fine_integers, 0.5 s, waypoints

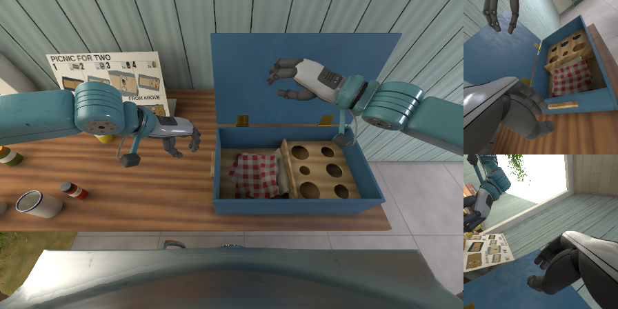R 483 -110 356, 59 52 -62, 20 65 74, 24, tips 15 27 124, 21 67 126, 4 66 125. L 386 126 221, 0 0 -100, -57 82 0, 24, tips 15 -27 124, 22 -67 125, 4 -67 126. Base. Head 0 57. Camera 113 0 628, 54 0 -84, 0 -100 0
48278,-11034,35608,5943,23770,9774,2412,1541,2739,12409,2078,6655,12566,413,6648,12541,38639,12603,22131,-9338,29973,-45,2430,1544,-2740,12433,2152,-6672,12546,442,-6668,12554,0,0,0,-7,10011

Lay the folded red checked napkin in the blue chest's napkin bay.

45009,-16838,26281,9178,27333,4002,2447,1508,2689,12452,2079,6650,12567,448,6724,12508,38655,12575,22136,-9321,29987,-49,2466,1544,-2717,12435,2144,-6722,12562,423,-6744,12511,0,10,0,-29,9983
